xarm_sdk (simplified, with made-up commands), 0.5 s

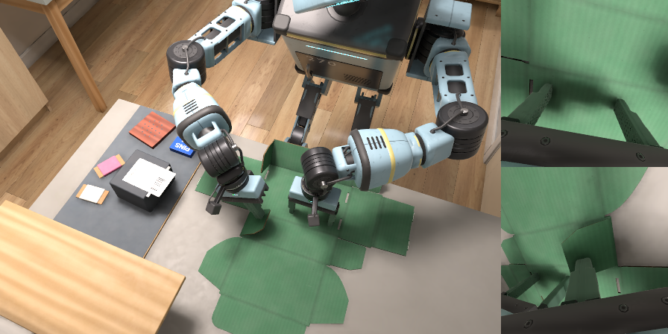R 643 -47 47, 2 42 -91, 3 -91 -42, 0. L 584 73 15, 0 0 -100, 1 -100 0, 90. Base. Camera 1071 152 941, -51 -25 -83, -38 92 -5
right.set_servo_cartesian([643.0, -46.5, 46.8, -154.9, -1.6, 1.0])
right.set_gripper_position(0)
left.set_servo_cartesian([584.2, 72.7, 14.8, 180.0, -0.1, 0.8])
left.set_gripper_position(693)
base.move(0.0, 0.0, 0.0)

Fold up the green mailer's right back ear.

right.set_servo_cartesian([591.8, -27.2, 54.4, -172.1, -8.3, 0.8])
right.set_gripper_position(466)
left.set_servo_cartesian([568.9, 86.4, 70.8, 179.8, 0.8, 0.4])
left.set_gripper_position(221)
base.move(0.0, 0.1, 0.0)
